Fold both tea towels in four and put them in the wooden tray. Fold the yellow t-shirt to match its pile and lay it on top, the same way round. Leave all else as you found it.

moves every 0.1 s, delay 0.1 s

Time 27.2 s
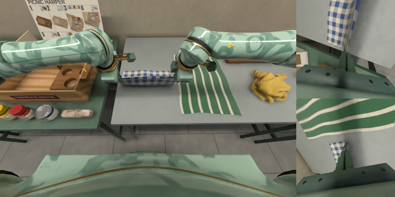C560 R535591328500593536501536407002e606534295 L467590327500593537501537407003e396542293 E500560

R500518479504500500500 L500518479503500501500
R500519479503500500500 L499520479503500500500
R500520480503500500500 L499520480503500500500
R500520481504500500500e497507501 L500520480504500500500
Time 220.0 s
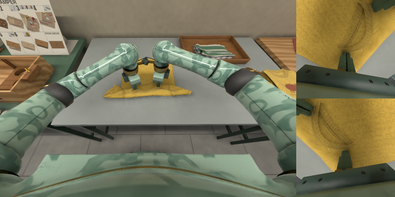C560 R516615337500600500526500597000e579562301 L482614334500600500541500409002e423573295 E500560

R501490496 L500490497500503500500
R500486495500498500500 L500486495500503500500
R500485494500498500500 L500485495500503501500
R500486494500498500500 L500486496500503501500
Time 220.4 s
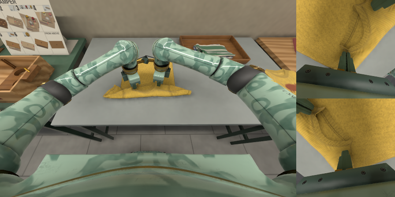C560 R516610335500600500524500597000e580559302 L482610332500600500538500407001e421569296 E500560

R500489496500498500500 L500489497500502500500
R500493497 L500493497500502500500
L500497498500501500500
hold
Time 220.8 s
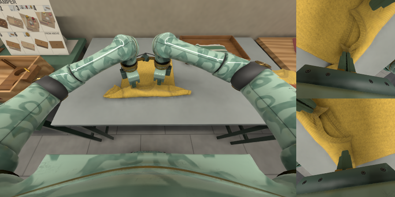C560 R516606334500600500522500598000e581557303 L482606331500600500534500406001e420567297 E500560

L500499500
hold
R500500500500500500513
R501501500
R501503501500501500512
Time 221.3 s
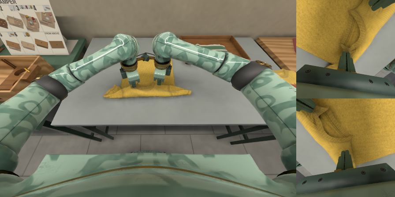C560 R516606334500600500522500598013e581557302 L482605331500600500535500406001e420566297 E500560

R502504502500502500500
R501504502500503500513
R501504501
R502504501501502500500
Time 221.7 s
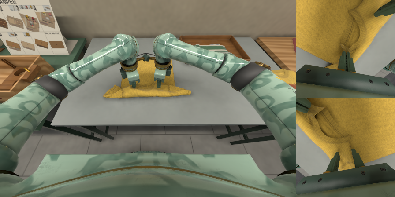C560 R517608335500600500525500597038e581558302 L482605331500600500535500406001e420567297 E500560

hold
hold
hold
R499503499
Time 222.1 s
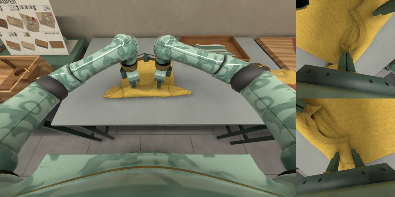C560 R517609335500600500526499596038e582558302 L482605331500600500535500406001e420567297 E500560

R499507498
R498511497
R498513497
R498511497
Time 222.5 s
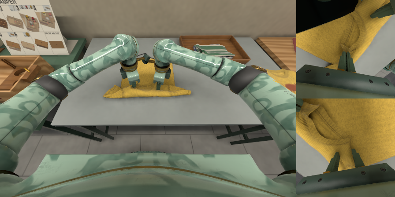C560 R516614334500600500526500597038e581561301 L482606331500600500535500406001e420567297 E500560

R499506498
R500503498
hold
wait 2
R500503499500500500493
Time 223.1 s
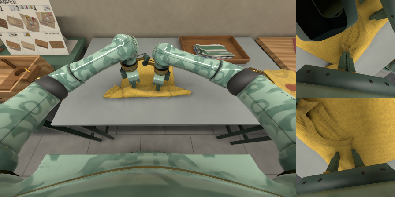C560 R516615334500600501526499597038e581562301 L482606331500600500535500406001e420567297 E500560

hold
hold
hold
R500502499500500500494
